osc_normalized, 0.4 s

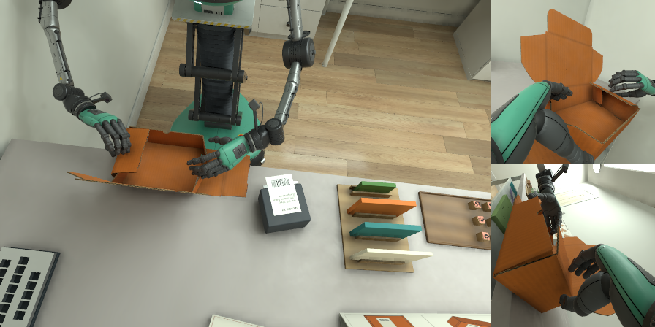R 583 -192 931, 73 39 -56, 3 80 59, 42, tips 15 18 124, 22 74 125, 4 76 125, -12 77 122, -28 79 109. L 554 41 924, -12 -86 -50, -90 31 -32, 96, tips 15 15 121, 21 -106 123, 4 -108 124, -10 -113 119, -28 -108 99. Base. Camera 964 166 1689, -45 1 -89, -9 99 6

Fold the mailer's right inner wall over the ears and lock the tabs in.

[0.000, 0.000, 0.000, 0.000, 0.000, 0.000, 0.16, 0.000, 0.000, 0.000, -0.003, 0.008, -0.001, 0.000, 0.000, 0.000, 0.000, 0.000, 0.000, 0.000, 0.000, 0.000, -0.109, -0.037, -0.049, 0.002, 0.117, -0.010, -1.00, -0.001, 0.046, 0.001, 0.000, -0.053, -0.014, 0.000, -0.030, -0.002, -0.007, 0.003, 0.001, 0.000, 0.000, 0.000, 0.000, 0.000, 0.000]
